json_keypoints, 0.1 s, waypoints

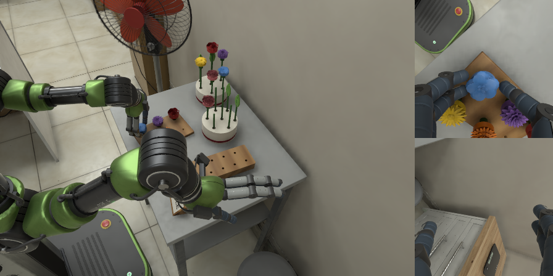R 447 -422 1067, 76 -42 -49, 43 -24 87, 126, tips 0 -75 146, 12 74 147, -12 74 147. L 413 103 823, 0 0 -100, 77 64 0, 41, tips 0 30 145, 12 -29 146, -12 -28 146. Base. Camera 213 -594 1606, 36 52 -77, 83 -55 2
{"right": {"points": [355.5, -371.7, 1126.0, 415.4, -404.4, 1003.2, 478.4, -439.5, 1130.3], "thumb": [0.0, -74.9, 145.6], "index": [11.5, 73.7, 146.7], "middle": [-11.5, 73.7, 146.7]}, "left": {"points": [413.2, 102.8, 943.4, 436.3, 122.2, 823.3, 389.6, 83.1, 823.5], "thumb": [0.0, 29.6, 145.3], "index": [11.5, -28.6, 146.4], "middle": [-11.5, -28.2, 146.5]}, "base": [0.0, 0.0, 0.000]}

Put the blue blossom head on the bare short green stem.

{"right": {"points": [354.9, -371.6, 1125.4, 414.9, -404.4, 1002.7, 477.9, -439.4, 1129.8], "index": [11.5, 73.6, 146.8], "middle": [-11.5, 73.6, 146.8]}, "left": {"points": [413.4, 102.8, 943.9, 434.0, 120.4, 823.9, 392.2, 84.8, 824.0], "thumb": [0.0, 25.7, 145.3], "index": [11.5, -25.6, 146.3], "middle": [-11.5, -24.4, 146.5]}, "base": [-0.8, 0.5, 0.000]}
